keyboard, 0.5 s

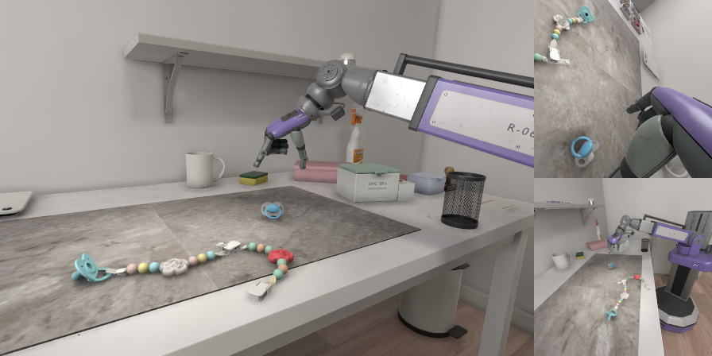R 33 111 730, -5 96 27, -99 -1 -15, 65, tips 15 -10 122, 15 104 118, 6 37 86, -9 31 78, -19 32 70. Camera 255, 0 20 98, 100 -2 0

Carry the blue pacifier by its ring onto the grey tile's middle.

> a1 r91 s28 x1
